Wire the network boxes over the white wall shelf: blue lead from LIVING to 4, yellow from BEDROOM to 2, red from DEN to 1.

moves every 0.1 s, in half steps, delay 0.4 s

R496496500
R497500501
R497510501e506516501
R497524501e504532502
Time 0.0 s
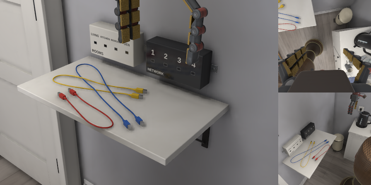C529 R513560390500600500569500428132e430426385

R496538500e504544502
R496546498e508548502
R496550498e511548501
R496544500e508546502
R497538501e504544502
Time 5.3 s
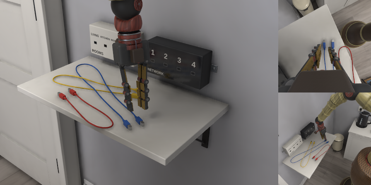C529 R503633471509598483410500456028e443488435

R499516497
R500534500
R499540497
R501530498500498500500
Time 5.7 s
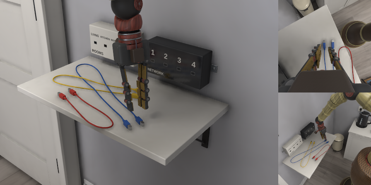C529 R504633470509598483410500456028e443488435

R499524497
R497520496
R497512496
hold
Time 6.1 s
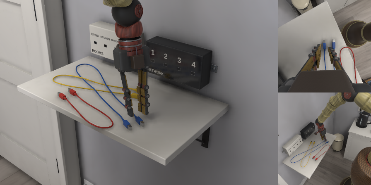C529 R504639471508598482410500456028e445492437

hold
R497504496499500502472
R497500496
hold
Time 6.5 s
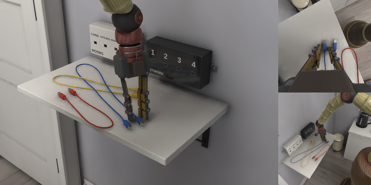C529 R504642471509598483411500455028e446494438

hold
hold
hold
hold
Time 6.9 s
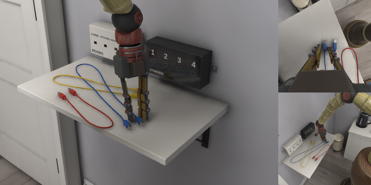C529 R504642471509598483411500455028e446494437

hold
hold
hold
R499470497
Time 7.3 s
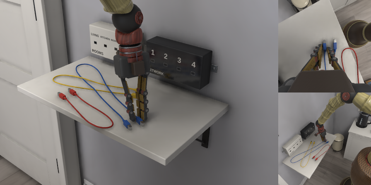C529 R504642471509598483411500455014e446494437

R501442498498498499500
R505420503496486494500
R507424504489474490500
R514446507485464486500
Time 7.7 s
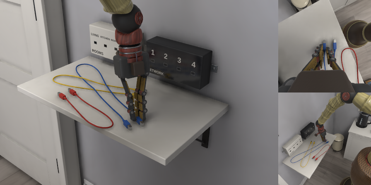C529 R504642471508598483411500455011e446494437

R518476509479456485500
R518494509475454483500
R519494507473454482500
R519492507472454484500
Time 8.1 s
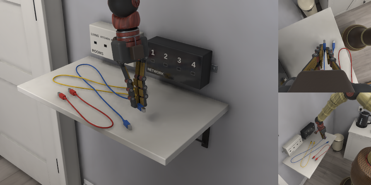C529 R504629471514597481415502447011e440486435

R517492506471456486500
R517492506469458487500
R519492507464458487500
R519494507462460487500
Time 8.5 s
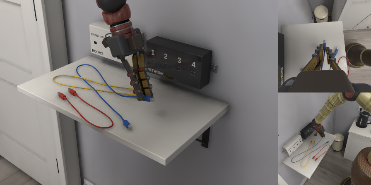C529 R508626473532590472437499423011e436487439

R518496505461462489500
R517494506461464489500
R518494505458466490500
R519494507455468491500
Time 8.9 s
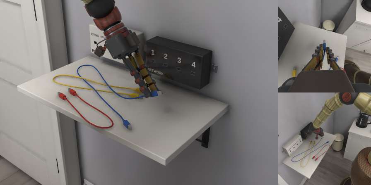C529 R512625475550579465463483409011e434491445

R520494505455470491500
R519494507453472492500
R518494505453474492500
R518494505450478493500
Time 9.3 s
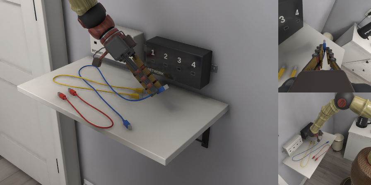C529 R516624477565564459485458410011e433498452

R520494505450480493500
R520496505450482493500
R520496505447484494500
R518496505447486494500
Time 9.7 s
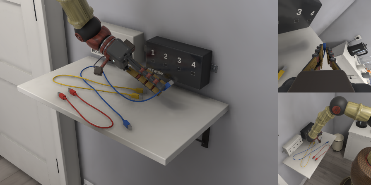C529 R520624479577545455499430428011e433506459

R521494506447488494500
R528496512449492495500
R532498521454496495500
R531502527469496495500
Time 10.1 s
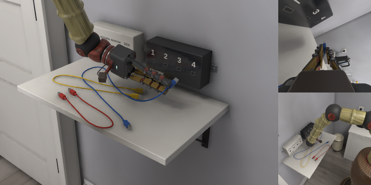C529 R524623481584525452504409459011e435518465

R529502528486498497500
R516498517
hold
hold
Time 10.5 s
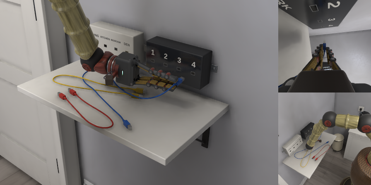C529 R530623484587504452502400495011e439531470

hold
hold
hold
R509494504
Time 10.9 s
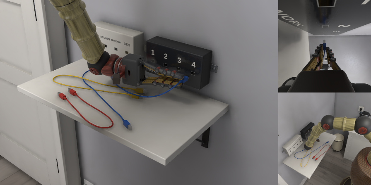C529 R534624488588500452501400502011e440536471

R517492511
R519494512
R512496511499498502500
R509494509
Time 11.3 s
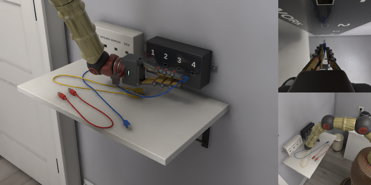C529 R534624488588500452501400502011e440536471

R506496505
R507498504
R508498506
hold
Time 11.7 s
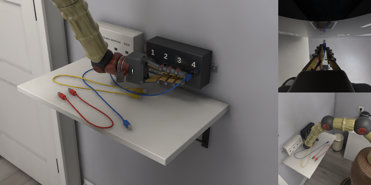C529 R537623491588500452501400502011e441538471

hold
hold
hold
R509498504
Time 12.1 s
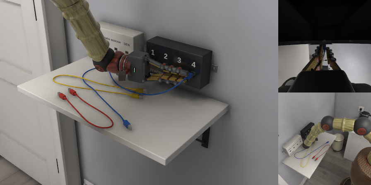C529 R538623493588500453501400502011e442539472

R512498511502498501500
R517498515
R521498517500496500500
hold
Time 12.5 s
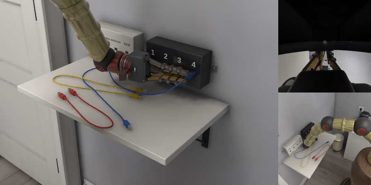C529 R539623493588500453501400502011e442540472

hold
R505498503
R501498498
R496498494
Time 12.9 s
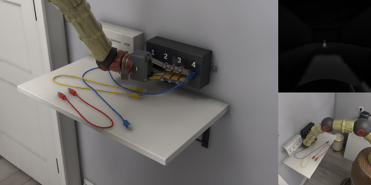C529 R540623495588500452501400502011e443542472

R493498492
hold
R493498492
hold
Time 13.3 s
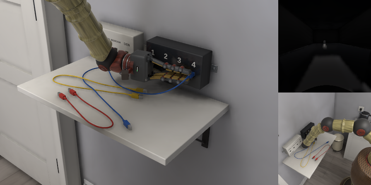C529 R540623495588500453501400502011e443542472

hold
R493498492500500500517
hold
hold
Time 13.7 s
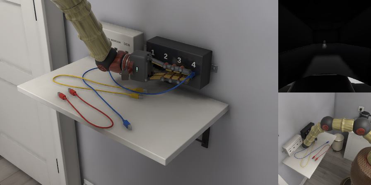C529 R540623495589500454501400502011e442540472

hold
hold
hold
hold
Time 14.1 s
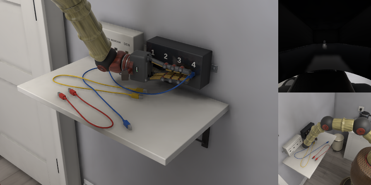C529 R540623495589500454501400501011e442540472

hold
R488494501
R464492509
R442478504502500501500
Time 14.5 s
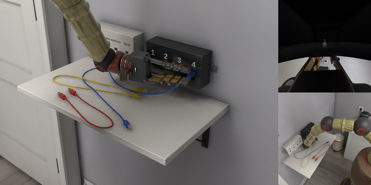C529 R539623494589500454501400502028e442540472

R428456486506500501500
R437452470521502504500
R454472468540506505500
R470492471553508506500
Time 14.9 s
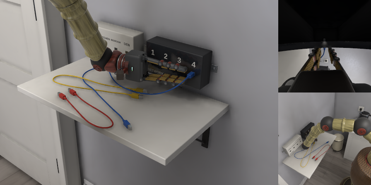C529 R535623496589500454501400502028e440539472

R476504477555512505500
R475502478557514506500
R474504476556516508500
R474500476555518507500
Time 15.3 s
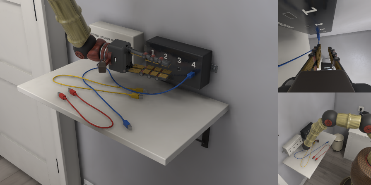C529 R523616491588511454503402482028e433524470

R475502474552522508500
R477502475552524508500
R479502476552526508500
R477504475551530510500
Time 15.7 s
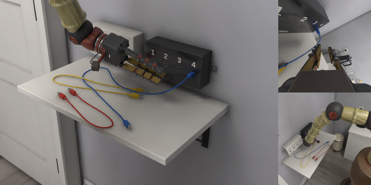C529 R518618487583533455503417444028e429511464

R476502477548532511500
R478502478546534510500
R479504476545534509500
R477504475542536510500
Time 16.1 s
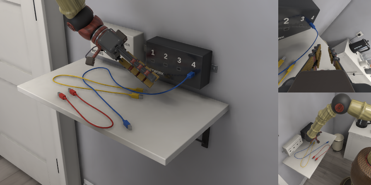C529 R513619482573554458494443418028e428500456

R477504475540540513500
R477504475538542514500
R477504475536542513500
R477504475535544515500
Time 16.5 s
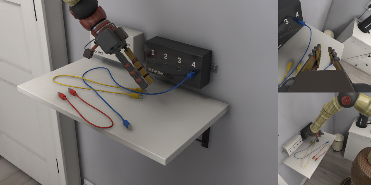C529 R508620478559571463475472407028e428492448

R477504475532546516500
R479504476529548517500
R479506476527548518500
R479512476522548518500
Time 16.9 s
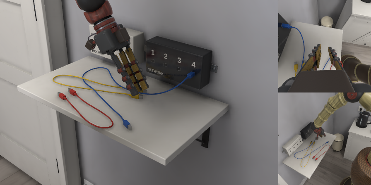C529 R503622474542585469449494414028e429486440

R479524476520548519500
R483538480515538514500
R491546487509522509500
R495538493
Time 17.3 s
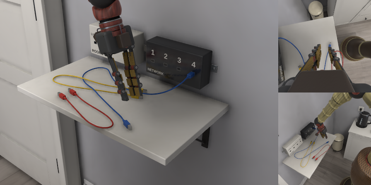C529 R498623469522595477423502436028e432482433

R497518496
hold
hold
hold
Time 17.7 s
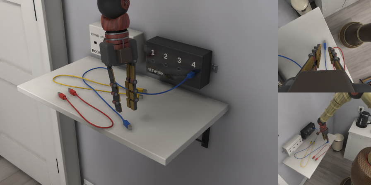C529 R495632466508598482410500456028e437484431

hold
R498514499
R496528498
R496534498
